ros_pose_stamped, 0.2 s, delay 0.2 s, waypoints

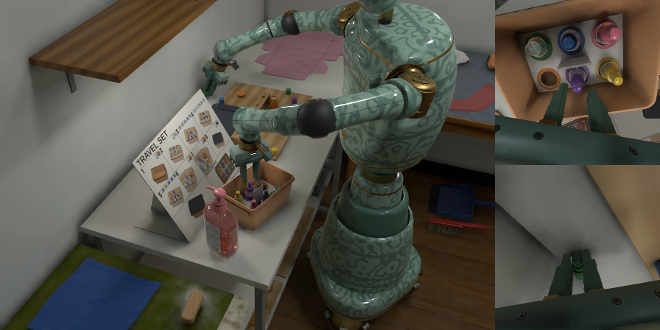R 569 -544 799, 36 -7 -93, -54 80 -27, 14. L 490 139 888, 0 0 -100, 95 31 0, 28. Base. Camera 646 1317 1898, -10 -77 -63, -99 14 -2
right_pose: {position: {x: 0.5686, y: -0.5437, z: 0.7989}, orientation: {x: -0.306, y: 0.934, z: -0.092, w: 0.162}}
right_gripper: {position: 0.0138}
left_pose: {position: {x: 0.4902, y: 0.1392, z: 0.8876}, orientation: {x: 0.587, y: 0.810, z: 0.000, w: 0.000}}
left_gripper: {position: 0.0283}
base: {forward: 0.0000, left: 0.0000, turn_left: 0.000}

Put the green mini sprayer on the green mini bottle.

right_pose: {position: {x: 0.5680, y: -0.5434, z: 0.7992}, orientation: {x: -0.309, y: 0.933, z: -0.091, w: 0.163}}
right_gripper: {position: 0.0000}
left_pose: {position: {x: 0.4904, y: 0.1391, z: 0.8936}, orientation: {x: 0.588, y: 0.809, z: -0.001, w: -0.006}}
base: {forward: -0.0002, left: -0.0004, turn_left: 0.000}
